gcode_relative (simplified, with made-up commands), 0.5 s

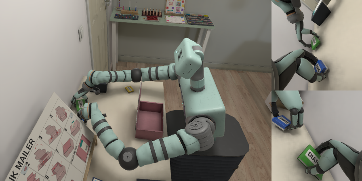R 720 -100 30, 1 1 -100, 93 38 1, 51, tips 13 6 105, 18 69 105, 4 69 105. L 678 35 29, 21 9 -97, -55 83 -4, 30, tips 13 -16 104, 17 -58 105, 3 -58 105. Base. Camera 402 779 907, 0 -77 -64, -100 -4 6

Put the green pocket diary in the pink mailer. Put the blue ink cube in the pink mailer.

T1 G91 G1 X-63.5 Y-36.5 Z73.0 A0.0 B-0.2 C0.5 S36.3
T2 G91 G1 X-67.4 Y20.8 Z59.7 A0.0 B-0.3 C1.8 S15.0
